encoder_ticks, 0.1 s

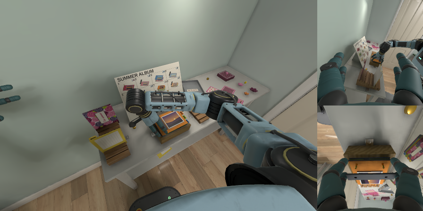R joints 65 26 -77 106 59 -115 65, 423 -121 96, 6 -35 -94, 99 14 1, 95, tips 19 -57 133, 19 54 134, -19 67 130, -19 -64 131. L joints 27 46 15 90 -58 96 -128, 474 304 363, 22 -97 -15, -93 -25 26, 112, tips 19 66 131, 19 -66 131, -19 -66 131, -19 66 131. Torso joints 693. Base. Head -20 49. Camera 127 -25 591, 62 -23 -75, -34 -94 0
2785,2347,1169,3248,2723,734,2787,95,19,-57,133,19,54,134,-19,67,130,-19,-64,131,2360,2570,2221,3069,1392,3139,593,112,19,66,131,19,-66,131,-19,-66,131,-19,66,131,693,0,0,2048,1820,2602

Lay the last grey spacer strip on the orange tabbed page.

2789,2344,1164,3248,2725,735,2785,94,19,-57,132,19,54,133,-19,57,134,-19,-53,133,2360,2570,2221,3070,1393,3139,594,112,19,66,131,19,-66,131,-19,-66,131,-19,66,131,693,0,0,2048,1820,2602
